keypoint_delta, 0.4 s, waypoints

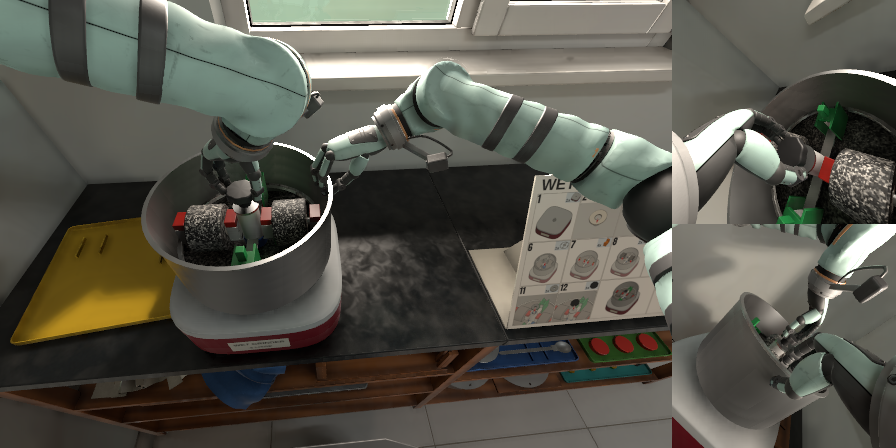R -8 311 348, -37 93 -7, -91 -37 -18, 0, tips 13 32 103, 18 44 104, 3 44 105. L -139 293 323, 2 100 2, 90 -1 -44, 44, tips 13 -11 105, 18 -67 105, 4 -67 105. Base. Camera 564, 1 75 66, 100 -1 0

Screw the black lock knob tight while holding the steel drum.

R501499500503502501495499499t501513495i499493497m501493496 L499501501476500496529500500t500482497i500510499m500506499 B500500500
